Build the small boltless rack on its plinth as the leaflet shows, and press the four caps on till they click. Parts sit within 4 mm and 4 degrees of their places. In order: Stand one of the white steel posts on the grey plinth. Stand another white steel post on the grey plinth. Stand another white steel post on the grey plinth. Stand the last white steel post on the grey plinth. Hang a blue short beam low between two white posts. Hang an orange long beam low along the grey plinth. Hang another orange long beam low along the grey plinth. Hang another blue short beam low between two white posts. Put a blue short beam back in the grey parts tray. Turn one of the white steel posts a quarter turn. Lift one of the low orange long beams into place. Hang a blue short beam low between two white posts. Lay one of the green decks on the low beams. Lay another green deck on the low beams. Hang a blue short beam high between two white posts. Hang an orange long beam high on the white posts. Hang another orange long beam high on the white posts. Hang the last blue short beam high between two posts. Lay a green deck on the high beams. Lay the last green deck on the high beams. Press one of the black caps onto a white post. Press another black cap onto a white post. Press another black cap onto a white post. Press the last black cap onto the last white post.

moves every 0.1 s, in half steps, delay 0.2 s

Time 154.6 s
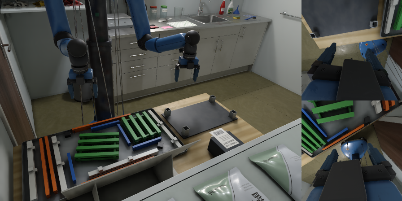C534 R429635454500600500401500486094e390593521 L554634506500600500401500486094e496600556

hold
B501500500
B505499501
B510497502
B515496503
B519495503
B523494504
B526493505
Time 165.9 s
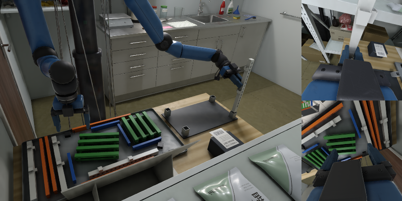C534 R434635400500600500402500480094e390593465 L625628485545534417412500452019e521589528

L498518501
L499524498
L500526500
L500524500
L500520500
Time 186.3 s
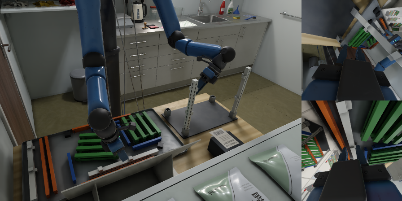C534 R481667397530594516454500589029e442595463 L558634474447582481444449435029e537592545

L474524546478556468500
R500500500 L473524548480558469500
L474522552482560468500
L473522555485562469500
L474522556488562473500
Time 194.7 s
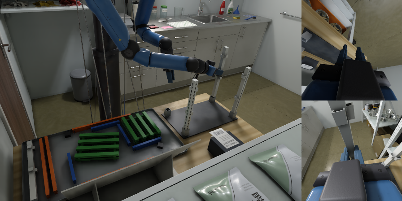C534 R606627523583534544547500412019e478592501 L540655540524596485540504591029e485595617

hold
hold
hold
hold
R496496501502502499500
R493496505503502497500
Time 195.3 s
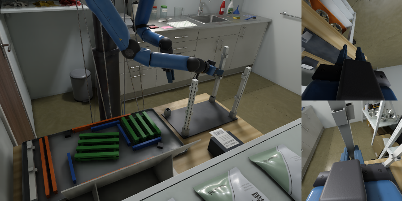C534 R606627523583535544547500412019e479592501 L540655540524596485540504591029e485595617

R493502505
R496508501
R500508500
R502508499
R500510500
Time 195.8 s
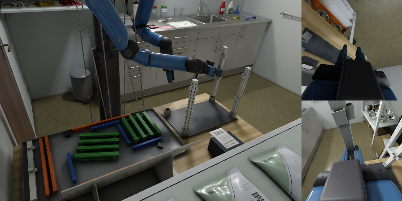C534 R605628524584533544546500411019e478593501 L540655540524596485540504591029e485595617

R497514499
R497518499
R500524500
R501526502
R501526502
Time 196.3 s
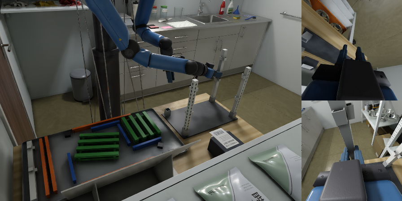C534 R605631524584533544546500411019e479592501 L540655540524596485540504591029e485595617

R500520500
R500514500
R500510500
R501506502
hold
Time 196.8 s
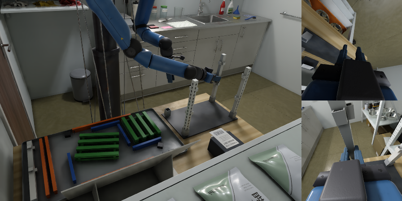C534 R605638524584533544546500411019e481590501 L540655540524596485540504591029e485595617

hold
hold
hold
hold
R500500500500500500510
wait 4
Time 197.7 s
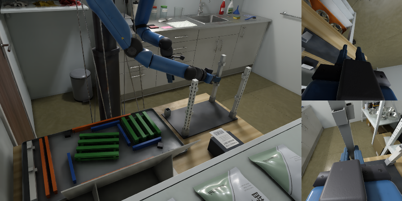C534 R605639524583534544546500411019e482590501 L540655540524596485540504591029e485595617

hold
R490496495
R471494485
R453492477
R442488468502500499500
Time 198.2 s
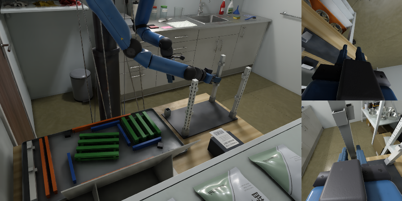C534 R603638523583534544546500411029e478592501 L540655540524596485540504591029e485595617

R428492456505500502500
R415502444508502505500
R403512433512504510500
R396518425514504514500
R392522420514504516500
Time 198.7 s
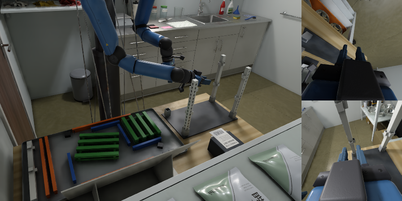C534 R584637511583534544545506411029e461600499 L540655540524596485540504591029e485595617

R391524418515506518500
R391524418513510519500
R392524420511512517500
R392526420511512517500
R393526418511514517500
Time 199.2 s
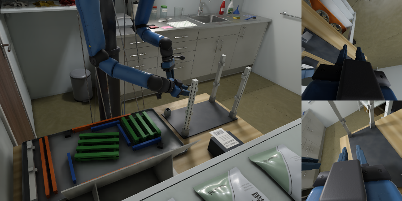C534 R554643489580542543536524410029e439605500 L540655540524596485540504591029e485595617

R393524418509516518500
R391524418509518518500
R389522419506522517500
R389522417506524517500
R389522419504524516500
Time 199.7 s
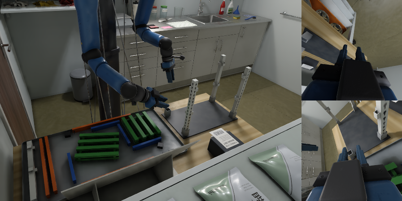C534 R524650467578551535517536408029e429605506 L540655540524596485540504591029e485595617

R389520419501526515500
R387518418501528515500
R385518419499528515500
R385516419497530516500
R385514419497532514500
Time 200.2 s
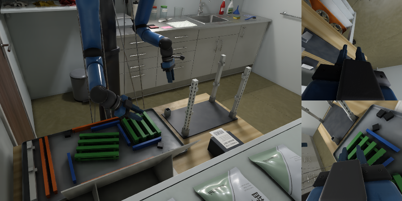C534 R490655443577562515486539409029e430605512 L540655540524596485540504591029e485595617

R381512420496532512500
R380512422494532513500
R378512423493532515500
R376510424491532516500
R374508425490532514500
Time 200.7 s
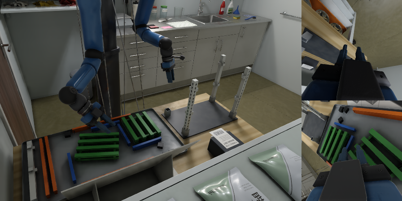C534 R457658423570571490455532416029e432605506 L540655540524596485540504591029e485595617

R373508427490532514500
R372510430491532516500
R370508430491532516500
R368506431491532516500
R368506431489530517500
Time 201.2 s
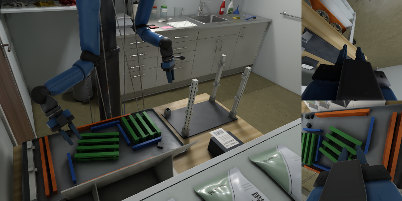C534 R426660406555577468432520430029e429605498 L540655540524596485540504591029e485595617

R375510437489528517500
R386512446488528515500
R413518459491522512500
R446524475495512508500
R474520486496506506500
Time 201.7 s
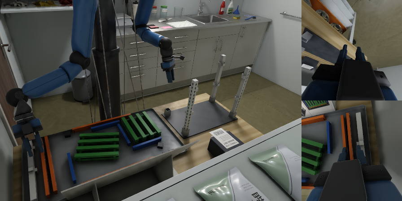C534 R392664389532579448413503451029e418602484 L539655540524596485540504591029e485595617

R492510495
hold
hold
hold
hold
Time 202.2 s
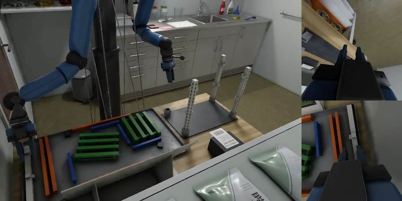C534 R389667388529579446412500453029e417602483 L540655540524596485540504591029e485595617

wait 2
R499484492495500498500
R500472483490500497497
R503480467
R505494456498500501500
R503512467503500503500
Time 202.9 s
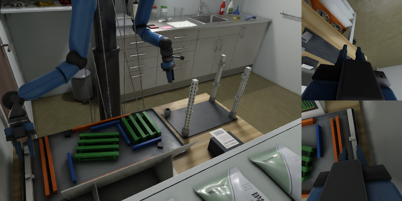C534 R389664386530577443412499453029e417602483 L540655540524596485540504591029e485595617

R502522487508502504500
R501516497
R501504502503500501500
hold
hold
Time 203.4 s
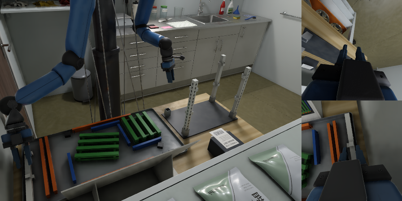C534 R389666379528579445412499453026e414600477 L540655539524596485540504591029e485595617

hold
hold
hold
R500512500
R499524503498500501500
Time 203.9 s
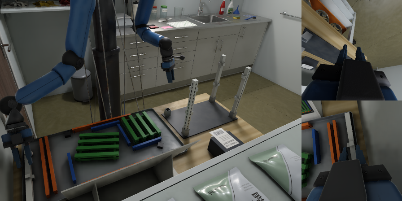C534 R390666379528579445412499453026e414600477 L540655540524596485540504591029e485595617

R499528503
R500528500
R500524500
R500516500
R505508502
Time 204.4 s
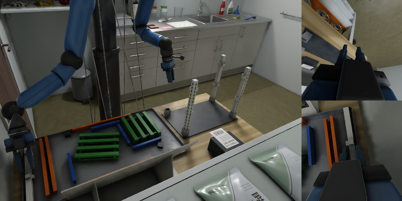C534 R389673380528579445412499453026e413599475 L540655540524596485540504591029e485595617

R508502505
R511500507
R511498507
R505500502
R497502499
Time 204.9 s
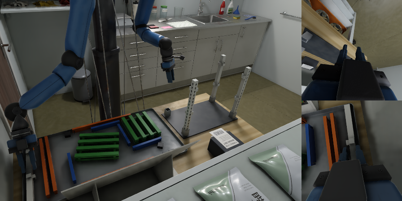C534 R391674381528579445412498453026e414599476 L540655540524596485540504591029e485595617

R497506497
R498514501
R500514500
R500510500500500500474
R500506500
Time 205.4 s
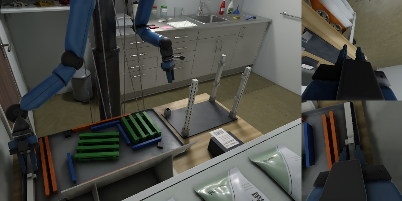C534 R391677381528579445412499453026e414599475 L540655540524596485540504591029e485595617

hold
hold
hold
hold
R500496500 L499500498500498500500
R500480500 L498498494499490503500
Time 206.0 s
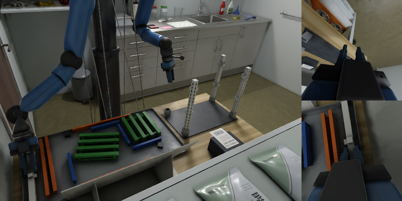C534 R391678381528579445412499453019e413599475 L540655540524596485540504591029e485595617

R500458500 L496496489496478508500
R502438499500500500500 L492494479493464515500
R508424504502500499500 L488492473491450522500
R536426512512500491500 L487488464492440524500
R569438526522502484500 L487486458493436526500
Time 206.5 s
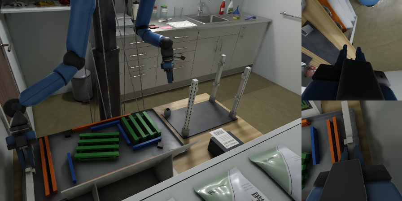C534 R391668381528579445412499453019e416600478 L538654536519597486519510598029e487597615

R599452538532504478500 L487484454494434525500
R618464548538506475500 L490484455497432527507
R626468552540508477500 L492482454498432529500
R626468554541508479500 L495480451500432528500
R623470557540508481500 L497478450501432527500
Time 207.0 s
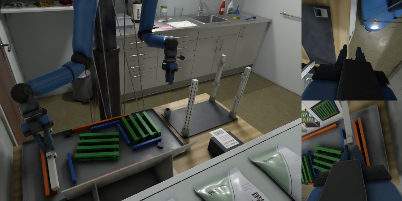C534 R418653391540586468412528463019e424603484 L534650523501599488450511586029e496603599

R624470559540508481500 L497478452501432527500
R623470562541510483500 L500478453503434526500
R621468562542510487500 L504476452506434528500
R620466560541510489500 L506476451507434530500
R620466560542512491500 L507476450507434530500
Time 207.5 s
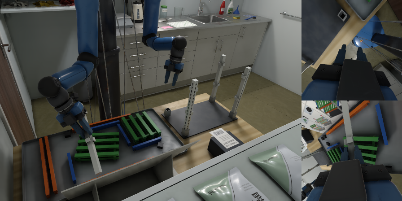C534 R448646406550586494414549484019e429604488 L534644511485598487411493545036e502605587

R619466563542514493500 L511478454509434531500
R618464566541514496500 L511478455512434532500
R616462566542516498500 L511478455512436532500
R616462566542516499500 L514478457512436532500
R614460567544516503500 L516478458514436533500
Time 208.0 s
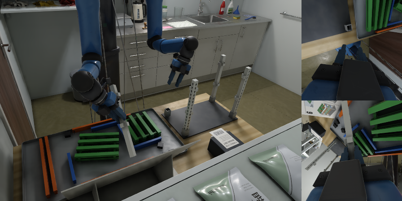C534 R480636422555581519417553515019e434604488 L536638498468593481408464483036e511605574

R612458568543518506500 L515478460515438535500
R610456568544518509500 L516480462515438535500
R609454571545516511500 L517482464516440537500
R608452569543518512500 L517482464516440539500
R606450568541518513500 L517484466518442538500
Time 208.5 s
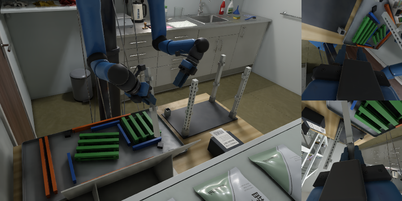C534 R511626440555573541419535547019e441603485 L540632486454583469450447432036e518603565

R595452561537516514500 L516484469519442540500
R582458551533516514500 L514484469520444542500
R561468537523512511500 L512484470518446543500
R539478524515508505500 L510486469518446544500
R519488512509504501500 L507486468519448546500
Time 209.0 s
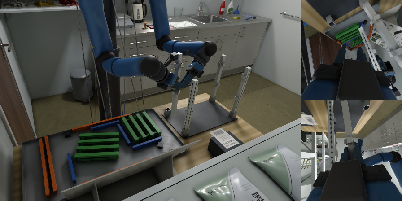C534 R536614456553564556425505566019e452600480 L545628477444570455514455412036e524601561

R506494504 L505484468519450546500
L502486471518456544500
L499488475515464541500
L499490481511474530500
L500492489507482519500
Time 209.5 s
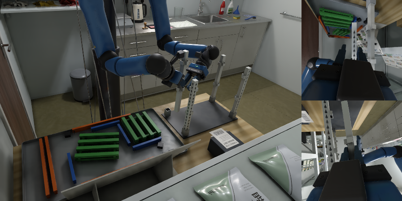C534 R539612458553562558426500568019e455599479 L547625468441555440565488425036e526601561

L499496496503492509500
hold
hold
L500500500
hold
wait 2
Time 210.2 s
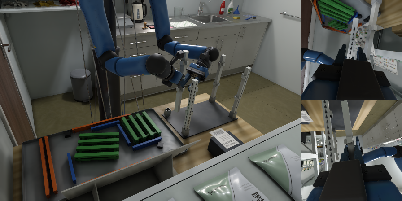C534 R539612458553562558426500568019e455599479 L547623466441550437573500432036e526601561

L490508491
L482518481498498501500
L475522473
L473522472
L478520474
L482516479
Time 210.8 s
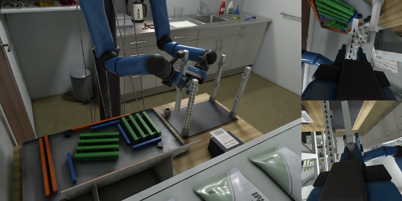C534 R539612458553562558426500568019e455599479 L542627462442550436574500433036e524601560

L490508489
hold
hold
L499498503500500500464
L498500501
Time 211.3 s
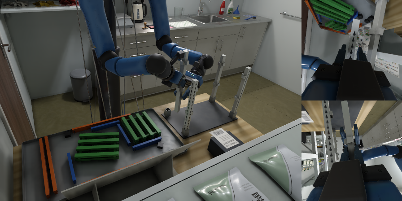C534 R539612458553562558426500568019e455599479 L539630458442550436574500433036e524601558

hold
hold
L500498500
hold
hold
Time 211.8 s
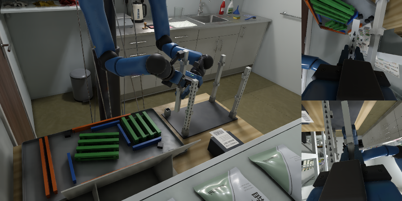C534 R539612458553562558426500568019e455599479 L539630458442550436574500433019e524601558

hold
R498500501500500500513
hold
hold
hold
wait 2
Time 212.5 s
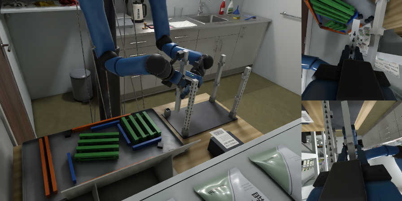C534 R539612458553562558426500568032e455599479 L539630458442550436574500433019e524601558

R493492494
R483480483
R474468471
R469460462500502500500
R461470446492502495500 L497502510499504498500
R449492425477504485500 L491510527497512499500
